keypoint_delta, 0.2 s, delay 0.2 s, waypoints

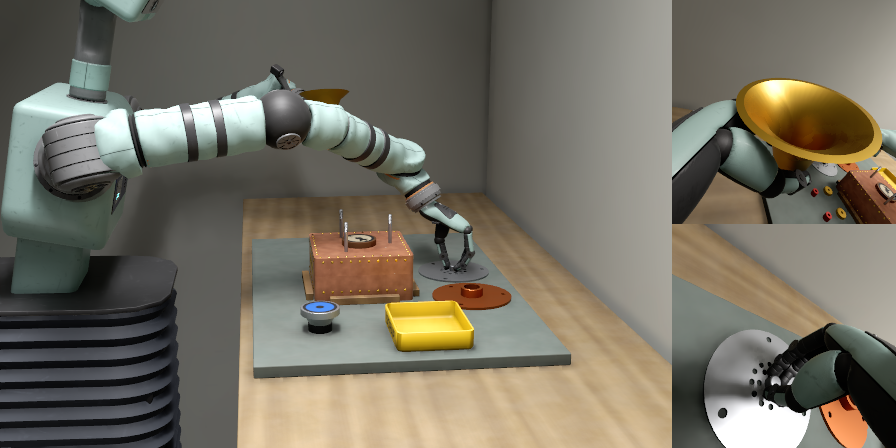R 203 489 1628, 0 100 0, 90 0 -43, 7, tips 12 29 105, 20 48 105, 6 49 105. L -22 285 1970, 9 31 -95, -100 0 -9, 28, tips 13 -19 104, 20 -58 105, 5 -59 105. Base. Camera 1363, 0 25 97, 100 1 0

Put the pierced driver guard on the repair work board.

R499499500493501504510501496t499494500i500506500m500506500 L500500500515500502485500499t500487497i499505499m500507497 B500500500
